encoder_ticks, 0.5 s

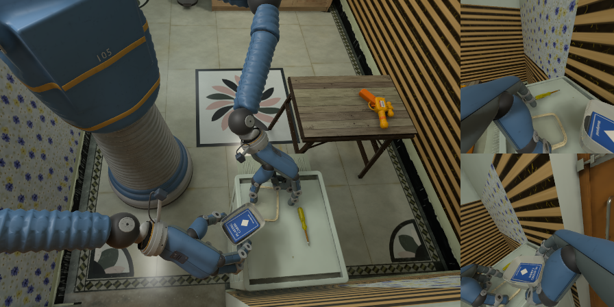R joints 103 40 49 95 3 13 -14, 827 -129 1055, 16 75 -65, 98 -21 0, 77, tips 27 21 198, 42 125 200, 11 123 200, -19 69 90. L joints 88 25 71 89 39 61 -46, 856 72 977, 29 -39 -87, -79 -61 1, 72, tips 27 -7 198, 27 -140 200, 11 -70 120, -18 -64 106. Torso joints 389. Camera 883 -264 1835, -27 38 -89, 76 65 5
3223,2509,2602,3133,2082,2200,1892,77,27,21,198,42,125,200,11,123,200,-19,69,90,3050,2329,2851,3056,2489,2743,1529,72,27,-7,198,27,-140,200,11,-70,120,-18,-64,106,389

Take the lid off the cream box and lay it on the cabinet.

3150,2549,2714,3132,2270,2212,1637,62,30,49,195,40,111,198,11,109,197,-19,69,90,3046,2327,2850,3056,2477,2746,1532,71,23,-8,198,27,-140,200,11,-70,120,-18,-64,107,389
